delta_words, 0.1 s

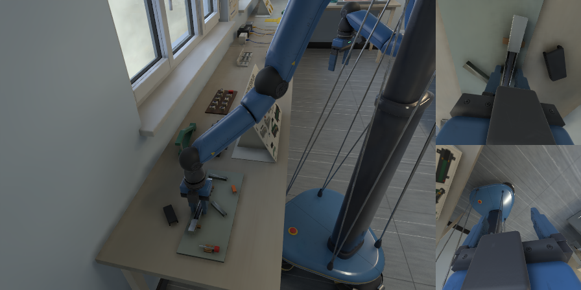R 528 490 1198, 0 100 0, 81 0 59, 94. L -107 730 596, 0 100 0, -97 0 23, 33. Base. Camera 1501, -4 61 79, 100 6 0

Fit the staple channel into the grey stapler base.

R right 0 L right 0 tipaway 0 close 24 B500500500
